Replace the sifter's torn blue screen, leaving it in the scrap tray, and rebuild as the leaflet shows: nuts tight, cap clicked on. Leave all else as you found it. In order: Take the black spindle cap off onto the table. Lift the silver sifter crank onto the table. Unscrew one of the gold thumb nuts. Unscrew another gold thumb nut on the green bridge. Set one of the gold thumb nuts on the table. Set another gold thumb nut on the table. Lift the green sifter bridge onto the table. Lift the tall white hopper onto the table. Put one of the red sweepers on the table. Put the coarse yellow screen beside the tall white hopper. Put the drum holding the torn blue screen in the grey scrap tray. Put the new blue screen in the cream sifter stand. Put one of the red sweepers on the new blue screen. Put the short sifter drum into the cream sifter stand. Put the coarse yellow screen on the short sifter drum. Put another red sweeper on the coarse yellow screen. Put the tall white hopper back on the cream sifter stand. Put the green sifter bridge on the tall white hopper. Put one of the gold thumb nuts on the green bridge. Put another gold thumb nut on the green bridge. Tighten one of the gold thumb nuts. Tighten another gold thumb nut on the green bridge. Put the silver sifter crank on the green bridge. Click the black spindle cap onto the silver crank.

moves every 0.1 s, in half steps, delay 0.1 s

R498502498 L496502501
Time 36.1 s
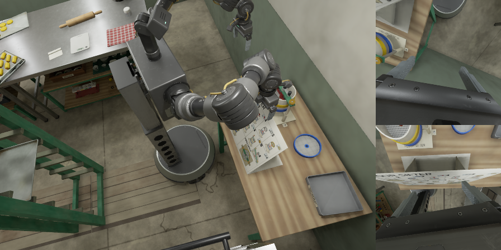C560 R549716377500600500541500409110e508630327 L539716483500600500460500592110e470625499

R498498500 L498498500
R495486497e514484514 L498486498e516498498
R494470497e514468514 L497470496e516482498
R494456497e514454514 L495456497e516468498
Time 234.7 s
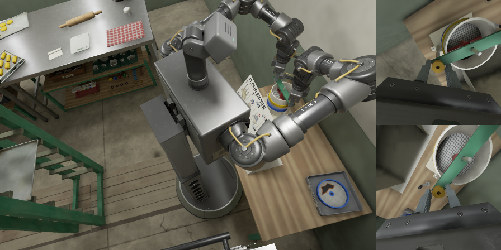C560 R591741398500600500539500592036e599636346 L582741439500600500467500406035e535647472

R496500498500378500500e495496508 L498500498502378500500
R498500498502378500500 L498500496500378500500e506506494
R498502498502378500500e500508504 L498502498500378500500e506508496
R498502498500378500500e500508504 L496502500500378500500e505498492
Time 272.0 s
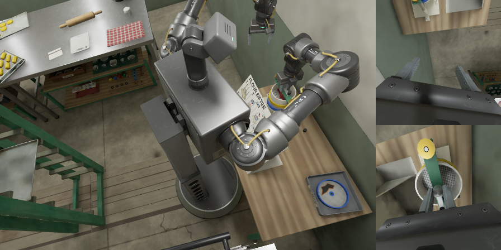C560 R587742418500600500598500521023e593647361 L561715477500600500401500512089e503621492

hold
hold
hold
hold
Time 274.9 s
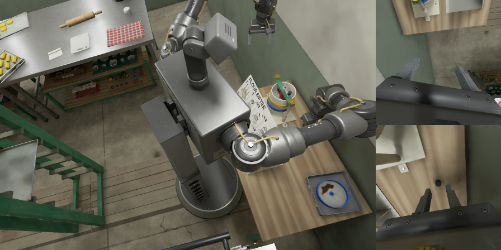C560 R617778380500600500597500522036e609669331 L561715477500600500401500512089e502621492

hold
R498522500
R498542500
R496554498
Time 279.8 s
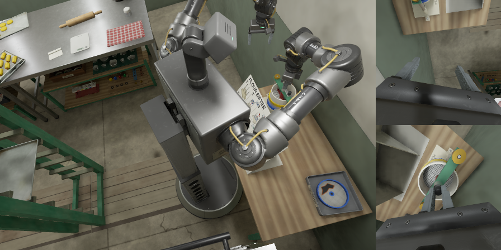C560 R587735419500600500553500585017e591639361 L561715478500600500401500512089e503621492

R496514498
R498514498
R498516498
R498516498
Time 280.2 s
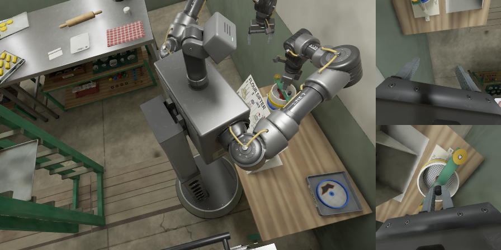C560 R587736418500600500553500585017e591641361 L561715477500600500401500512089e503621492

R498518498
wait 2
R498512498
R498508498
R498502498
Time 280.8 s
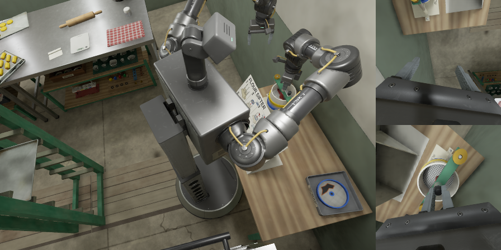C560 R587736418501600500553499585017e591641361 L561715477500600500401500512089e503621492

R498498498
R498496498
hold
hold
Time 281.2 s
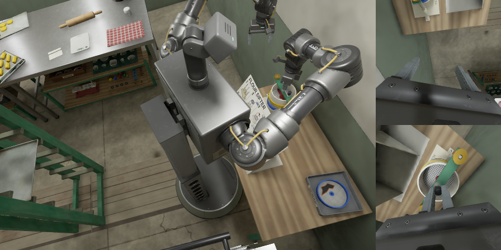C560 R587736418500600500553500585017e591641361 L561715478500600500401500512089e503621492

R498496498500502500519
hold
hold
hold
hold
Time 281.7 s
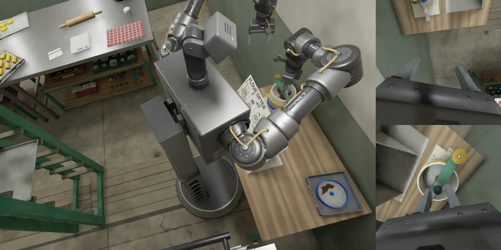C560 R587736419500600500553500585036e591640361 L561715477500600500401500512089e503621492

hold
R496490496500500500540
R496468494500500500540e492478501
R499446482500500500540
R501432460
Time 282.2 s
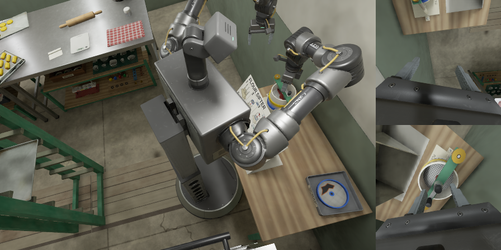C560 R587733418500600500553500585064e591638360 L561715478500600500401500512089e503621492

R505432433
R509440411
R512456397
R514468393e531472407
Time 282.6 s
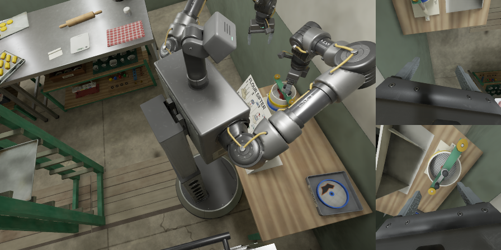C560 R588720408500600500553499585090e594628348 L561715478500600500401500512089e502621492

R513476389
R511482389
R509488387
R511492387
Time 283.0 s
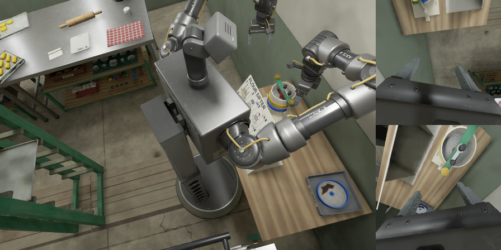C560 R591714387500600501553499585090e600622328 L561715477500600500401500512089e503621492

R511498389e512500403
R512504395
R509506409
R505510431
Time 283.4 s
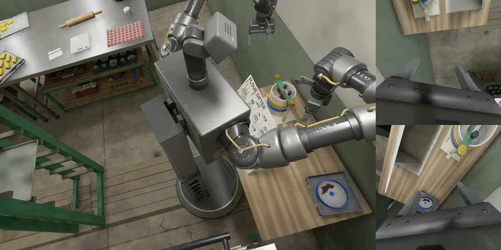C560 R594714365500600501553499585090e602621307 L561715477500600500401500512089e503621492

R501510458
R499508482
hold
R496500500
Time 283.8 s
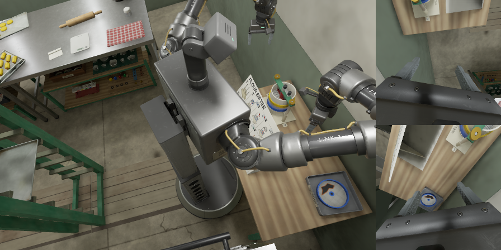C560 R595715355500600500553500585090e603623297 L561715477500600500401500512089e503621492

hold
hold
hold
hold
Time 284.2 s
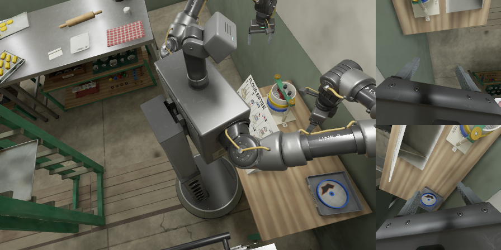C560 R595715355500600500553500585090e603623298 L561715478500600500401500512089e503621492

hold
hold
hold
hold
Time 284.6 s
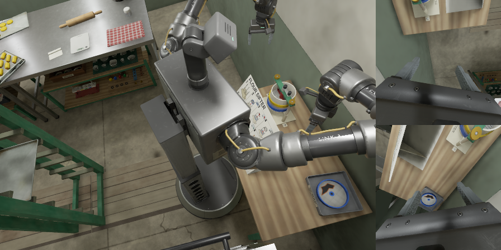C560 R595715355500600500553500585090e603623298 L561715477500600500401500512089e503621492

hold
hold
hold
hold
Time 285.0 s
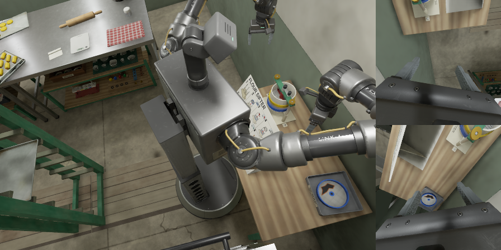C560 R595715355500600500553500585090e603623298 L561715477500600500401500512089e503621492

hold
hold
hold
hold
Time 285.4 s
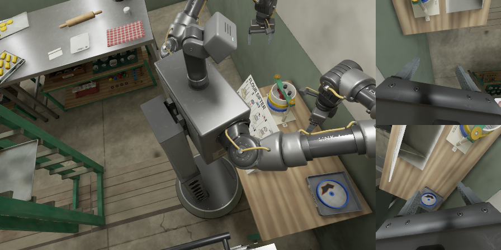C560 R595715355500600500553500585090e603623298 L561715477500600500401500512089e503621492

done
